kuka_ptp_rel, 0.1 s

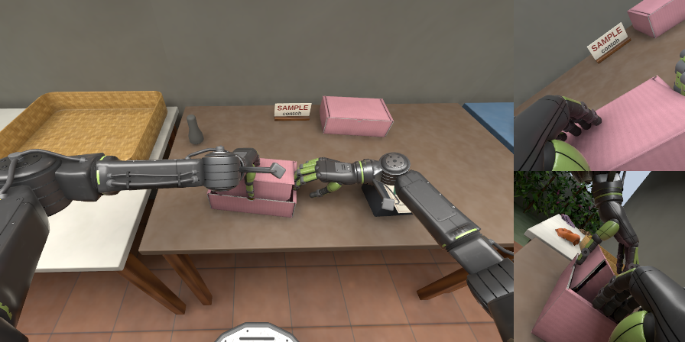R joints 34 40 -36 79 120 -66 -82, 482 -137 73, 7 57 -82, 9 81 58, 47, tips 14 16 124, 21 78 126, 4 78 126, -12 78 122, -27 80 109. L joints 75 28 -93 110 28 -70 89, 504 10 103, 14 -16 -98, -98 11 -16, 87, tips 14 3 125, 21 -97 126, 4 -101 124, -12 -99 122, -27 -94 107. Torso joints 425. Base. Head 0 49. Camera 97 -1 592, 66 0 -75, 0 -100 0

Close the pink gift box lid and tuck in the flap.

R: PTP_REL {A1 -0.02, A2 0.02, A3 0.00, A4 0.05, A5 0.00, A6 0.02, A7 0.02}
R: GRIP(32.0)
L: PTP_REL {A1 -0.12, A2 0.18, A3 0.00, A4 0.60, A5 -0.23, A6 -0.36, A7 0.25}
L: GRIP(74.0)
L: SET_thumb({thumb_x -0.1, thumb_y 1.8, thumb_z -0.4})
L: SET_middle({middle_x 0.3, middle_y -0.9, middle_z -1.1})
